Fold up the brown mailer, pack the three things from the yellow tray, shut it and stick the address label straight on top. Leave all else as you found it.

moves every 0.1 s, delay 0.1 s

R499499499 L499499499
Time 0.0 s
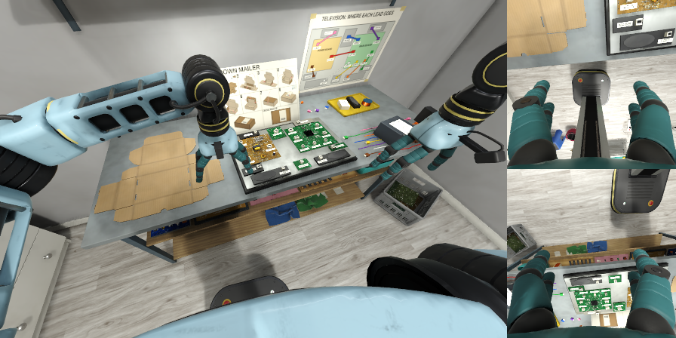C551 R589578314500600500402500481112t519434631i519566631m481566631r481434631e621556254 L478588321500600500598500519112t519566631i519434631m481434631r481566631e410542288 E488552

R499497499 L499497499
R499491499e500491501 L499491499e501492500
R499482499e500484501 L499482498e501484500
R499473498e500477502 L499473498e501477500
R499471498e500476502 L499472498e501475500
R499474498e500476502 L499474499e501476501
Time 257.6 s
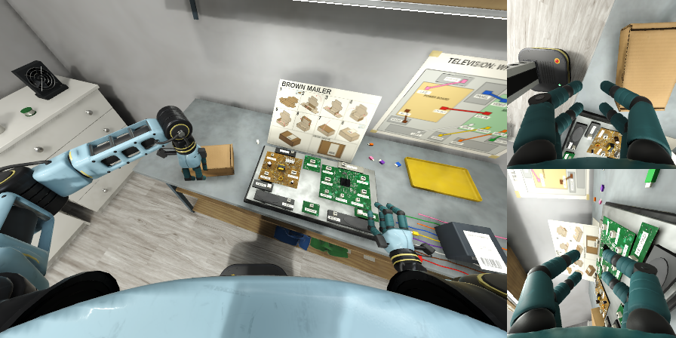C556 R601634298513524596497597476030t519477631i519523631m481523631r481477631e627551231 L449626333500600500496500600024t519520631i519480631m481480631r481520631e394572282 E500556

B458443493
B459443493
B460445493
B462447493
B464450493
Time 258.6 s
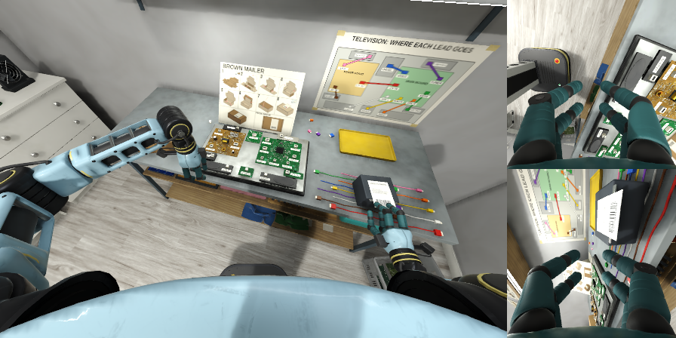C555 R601634299513524596497597476030t519477631i519523631m481523631r481477631e625551233 L449626333500600500496500600024t519520631i519480631m481480631r481520631e392572284 E500556

B483477497
B488483498
B493489499
hold
hold
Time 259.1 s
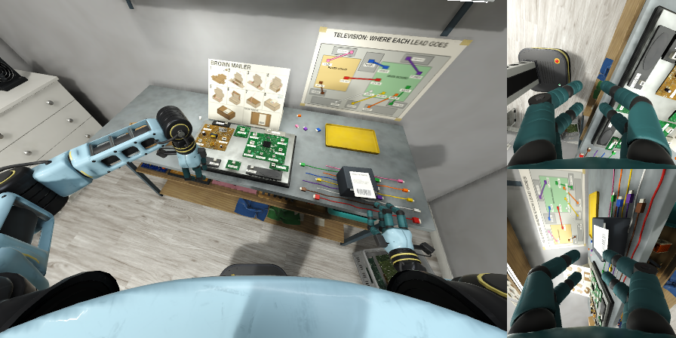C555 R600634299513524596497597476030t519477631i519523631m481523631r481477631e623552235 L449626333500600500496500600024t519520631i519480631m481480631r481520631e390572285 E500556

hold
hold
hold
hold
hold
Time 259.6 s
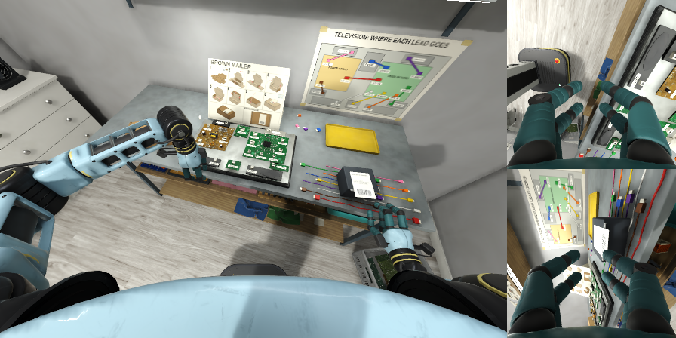C556 R601634298513524596497597476030t519477631i519523631m481523631r481477631e624551234 L449626333500600500496500600024t519520631i519480631m481480631r481520631e390572284 E500556

hold
hold
R500511508
R501523517
R502530523
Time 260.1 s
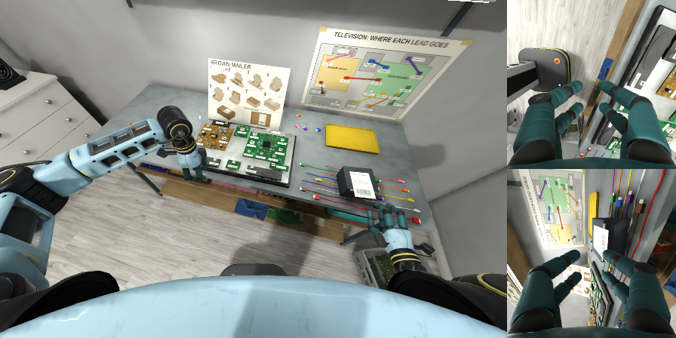C556 R601636300513524596497597476030t519477631i519523631m481523631r481477631e624554236 L449626333500600500496500600024t519520631i519480631m481480631r481520631e391572284 E500556

R503530525
R502523524
R502516523
R501509521
R502505520
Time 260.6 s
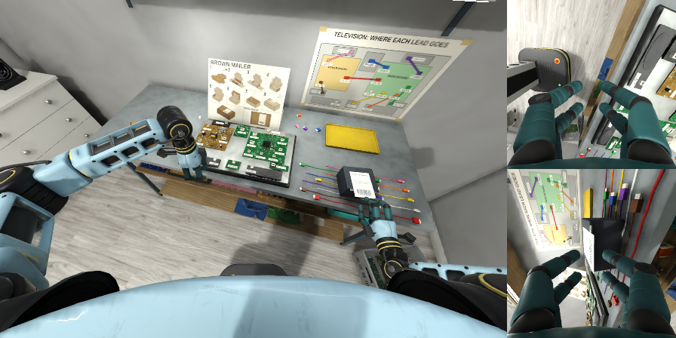C556 R602646310513524596497597477030t519477631i519523631m481523631r481477631e622563242 L449626333500600500496500600024t519520631i519480631m481480631r481520631e390572284 E500556

R502502520
R502501518
R501500513
hold
hold
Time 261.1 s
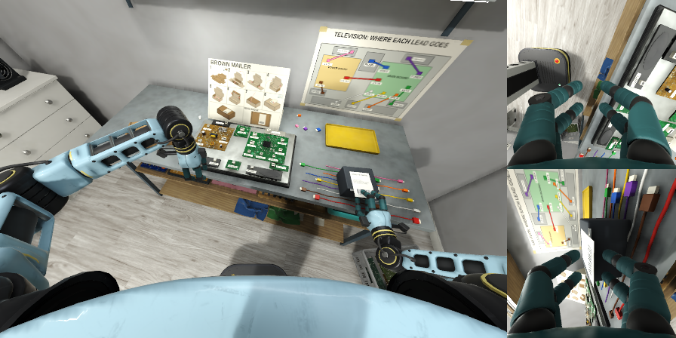C556 R603647317513524596497597476030t519477631i519523631m481523631r481477631e622565244 L449626333500600500496500600024t519520631i519480631m481480631r481520631e390572284 E500556

hold
hold
Rt500506500i500496500m500495500r500504500
hold
Rt500506500i500496500m500495500r500504500
Rt500506500i500496500m500495500r500504500
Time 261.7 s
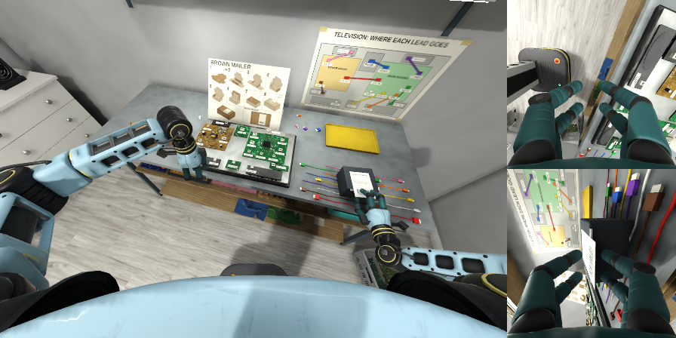C556 R603647317513524596497597476022t519482631i519520631m481519631r481480631e622565244 L449626333500600500496500600024t519520631i519480631m481480631r481520631e390572284 E500556

Rt500506500i500496500m500495500r500504500
Rt500506500i500496500m500495500r500504500
Rt500506500i500496500m500495500r500504500
Rt500506500i500496500m500495500r500504500
Rt500506500i500496500m500495500r500504500
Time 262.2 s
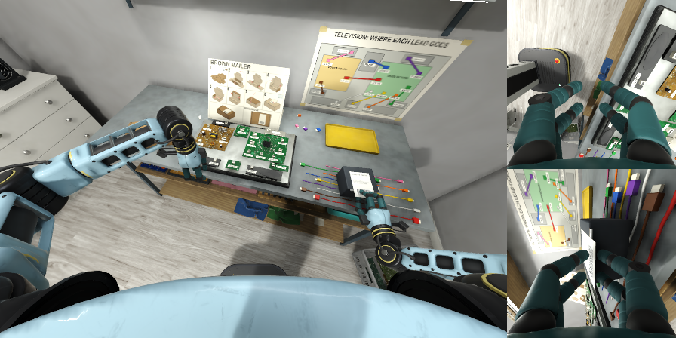C556 R603647317513524596497597476007t519491631i519514631m481513631r481486631e622565244 L449626333500600500496500600024t519520631i519480631m481480631r481520631e390572284 E500556

Ri500496500m500495500r500504500
Ri500496500m500495500r500504500
Rt500501499i500496500m500495500r500504500
Ri500495500r500504500
Rt500503499i500499500m500498499r500501500
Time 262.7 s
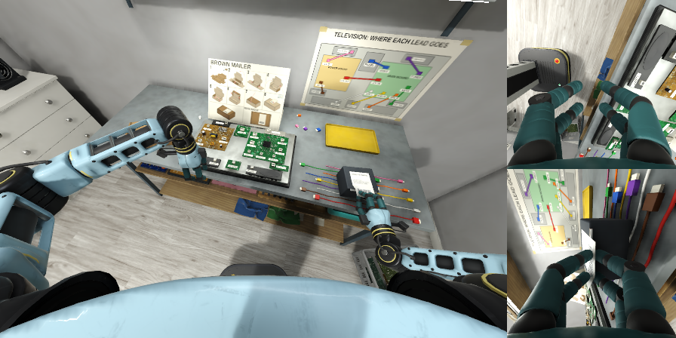C556 R603647317513524596497597476000t519494632i519510631m481507632r481490631e622565244 L449626333500600500496500600024t519520631i519480631m481480631r481520631e390572284 E500556

Rt500511495i500489494m500487493r500512494
Rt500518490i500479487m500477485r500522487
Rt500522487i500472482m500470480r500528482
Rr500526483
Rt500520488r500525484
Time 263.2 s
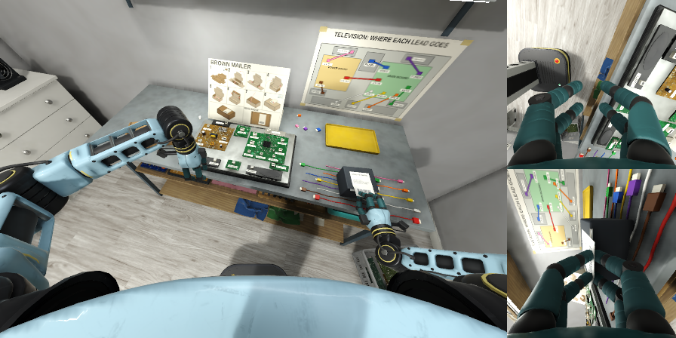C556 R603647318513524596497597476000t519496631i519507630m481505630r481494630e622565244 L449626333500600500496500600024t519520631i519480631m481480631r481520631e390572284 E500556

hold
hold
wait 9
R500499497
R499497495
R499495493
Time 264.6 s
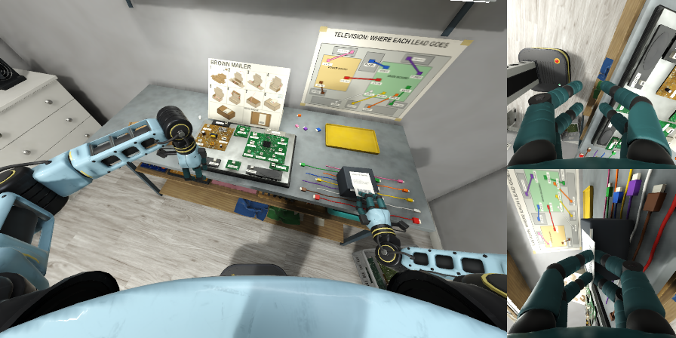C556 R603647317513524596497597476000t519497631i519507630m481505631r481494630e622565244 L449626333500600500496500600024t519520631i519480631m481480631r481520631e390572284 E500556

R499494492
R499492491
R498489490
R498486487
R497483484
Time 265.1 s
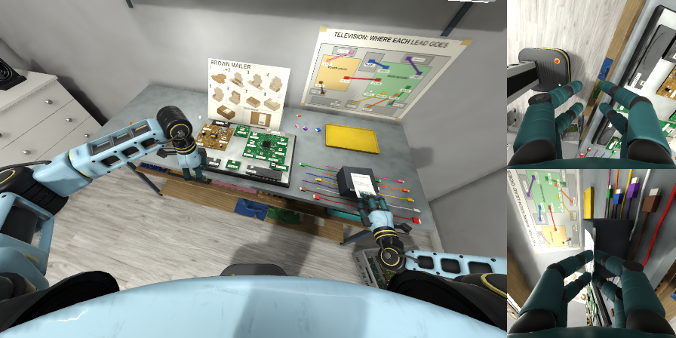C556 R603644314513524596497597476000t519497630i519507630m481504630r481494630e623561242 L449626333500600500496500600024t519520631i519480631m481480631r481520631e390572284 E500556

R495480480
R492477477 L501499499
R487475476 L503500500
R481475477 L506500502
R473478481 L509501503
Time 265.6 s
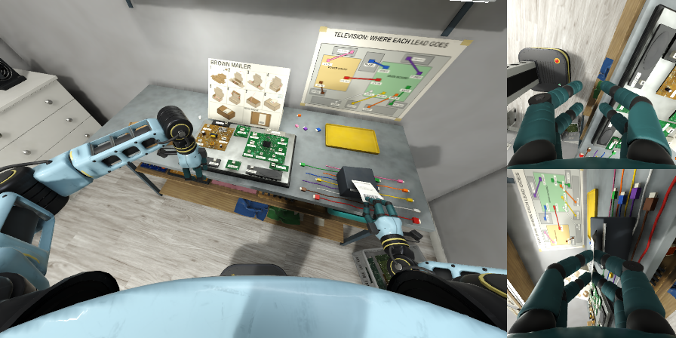C556 R600636306514525596497597476000t519497630i519507630m481504630r481494630e624554236 L450626333500600500496500600024t519520631i519480631m481480631r481520631e391572285 E500556

R466482487501498500500 L512501504499500500500
R458487495 L515501506499501500500
R450492503501497500500 L519501507
R443496510 L522501508499501500500
R437499514500497500500 L524502509498501500500
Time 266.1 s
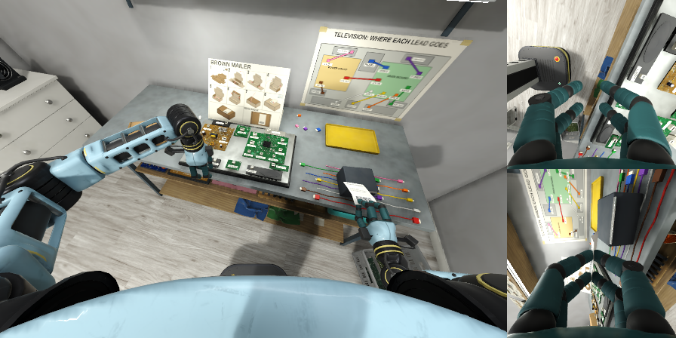C556 R584630304512524596498597476000t519497630i519507630m481504630r481494630e623558239 L456626336500600499497501600024t519520631i519480631m481480631r481520631e397573290 E500556

R434501517500497500500e487546533 L525502509
R433502518500497500500 L526502510499501499500
R432502519500497500500 L526502510499501499500
R432502519500497500500 L526502510499501499500
R432502519500497500500 L526501509499501500500
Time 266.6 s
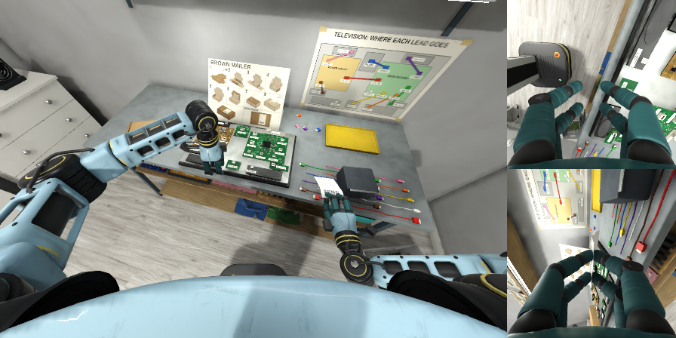C556 R558631311509524597498597476000t519497630i519507630m481504630r481494630e616578253 L466628340500600496498504600024t519520631i519480631m481480631r481520631e407574295 E500556

R432502519500497500500 L526501509499501500500
R432502519500497501500e455541534 L526501509499501500500
R432503519e452536533 L526502510498501500500
R432502519500497500500e449532531 L526502510
R432502519499497500500 L526502510499501499500
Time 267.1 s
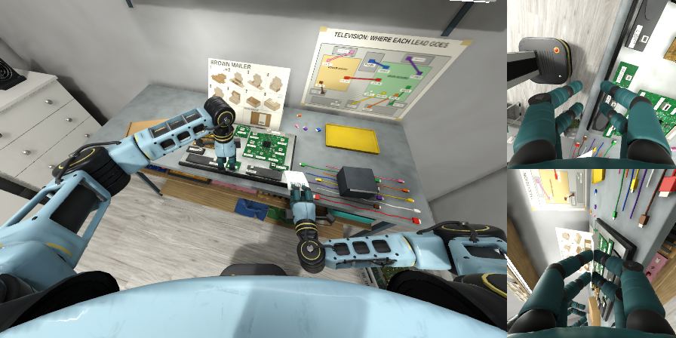C556 R531632320506524597499597476000t519497630i519507630m481504630r481494630e598595266 L477628344500600493500507600024t519520631i519480631m481480631r481520631e419574300 E500556

R432502519499497500500 L526501509499501499500
R432502519499497500500 L526501509
R444501515500497500500 L522501507499501500500
R464501509
hold
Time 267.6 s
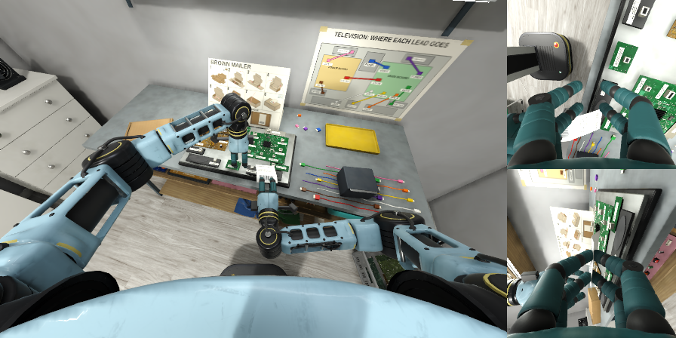C556 R506633328503524597500597476000t519497630i519507630m481504630r481494630e578603273 L488629347500600491501509600024t519520631i519480631m481480631r481520631e430573303 E500556

L503499500
hold
R500499499
hold
hold
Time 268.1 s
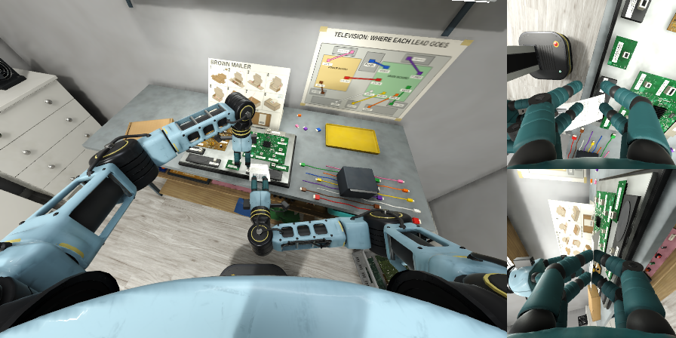C556 R503633329502524597500597476000t519497630i519507630m481504630r481494630e577604274 L489629348500600491501509600024t519520631i519480631m481480631r481520631e431573303 E500556

hold
hold
R501500499
hold
hold
Rt500519489i500473482
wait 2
B501501500
B504506501
B509512502
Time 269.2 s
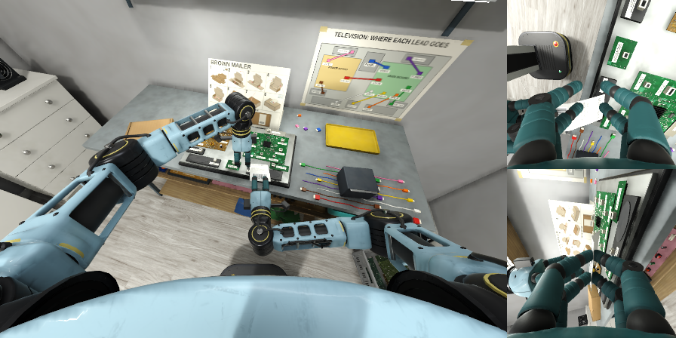C556 R503633329501524597500597476000t519497630i519507630m481504630r481494630e576604274 L488629348500600491501509600024t519520631i519480631m481480631r481520631e430573303 E500556

B515518504
B520524505
B524529506
B527534506
L499499498 B531539507
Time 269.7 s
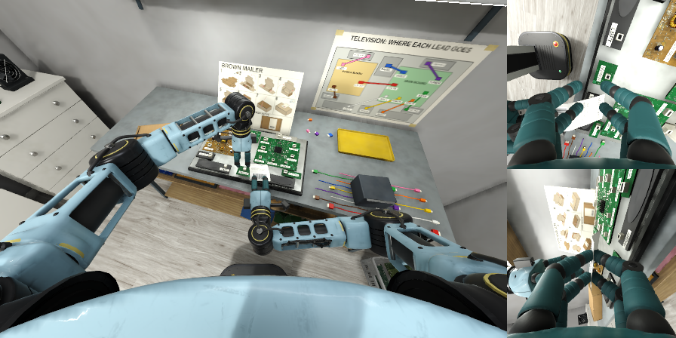C556 R503633329501524597500597476000t519497630i519507630m481504630r481494630e576604274 L488629348500600491501509600024t519520631i519480631m481480631r481520631e430573303 E500556

R499499498 B534544509
B537548510
B540550510
B542552510
B543554510
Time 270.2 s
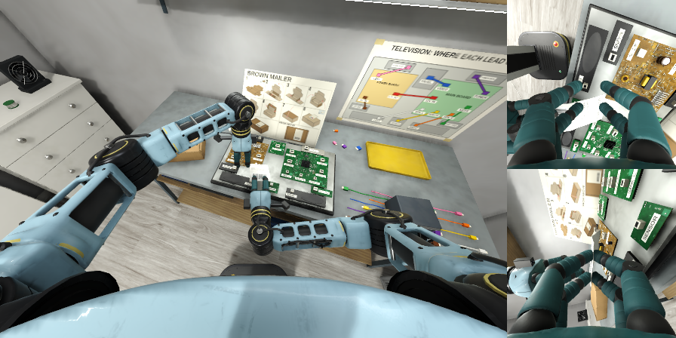C556 R503633329502524597500597476000t519497630i519507630m481504630r481494630e577604274 L488629348500600491501509600024t519520631i519480631m481480631r481520631e431573303 E500556

B543556511
B544556511
R499499498500500500500 B544555511
B542554511
B541552510
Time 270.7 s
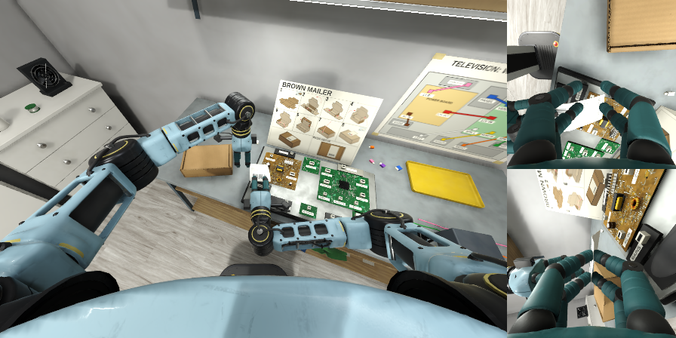C556 R503633328502524597500597476000t519497630i519507630m481504630r481494630e577604273 L489629348500600491501509600024t519520631i519480631m481480631r481520631e431573302 E500556

B539549509
B537546509
B534543509
B530539508
B526534506
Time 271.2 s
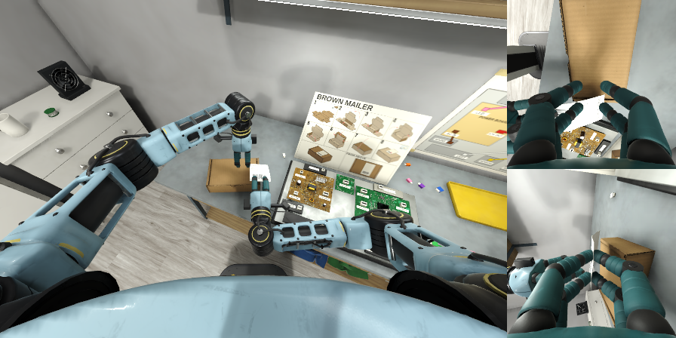C556 R504633328502524597500597476000t519497630i519507630m481504630r481494630e578604273 L489629347500600491501509600024t519520631i519480631m481480631r481520631e431573302 E500556

B523528505
B518522504
B513516503
B508511502
hold
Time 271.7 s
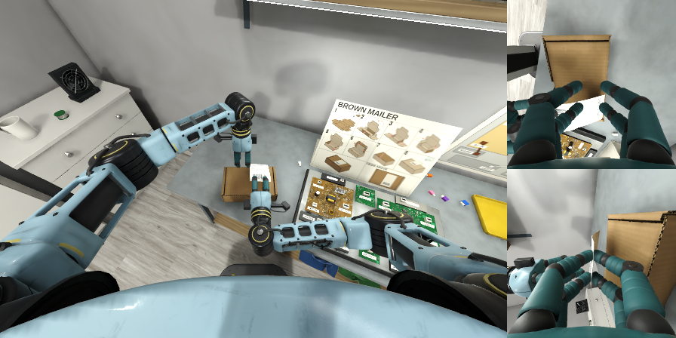C556 R504633328502524597500597476000t519497630i519507630m481504630r481494630e578604273 L489629347500600491501509600024t519520631i519480631m481480631r481520631e431573302 E500556

hold
hold
hold
hold
hold
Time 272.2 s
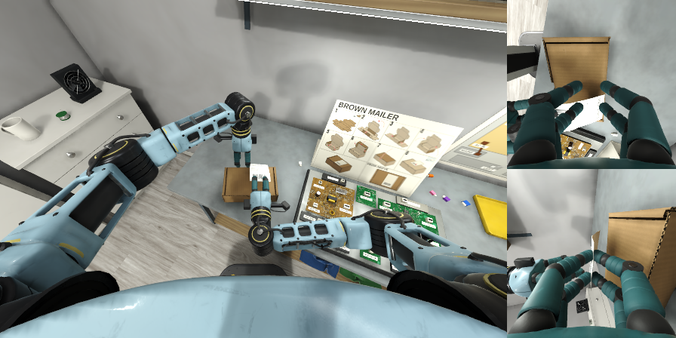C556 R503633329501524597500597476000t519497630i519507630m481504630r481494630e577604274 L488629348500600491501509600024t519520631i519480631m481480631r481520631e430573303 E500556

hold
hold
hold
R497504499 L508506497498500500500
R493509500500499500500 L516512496495499500500
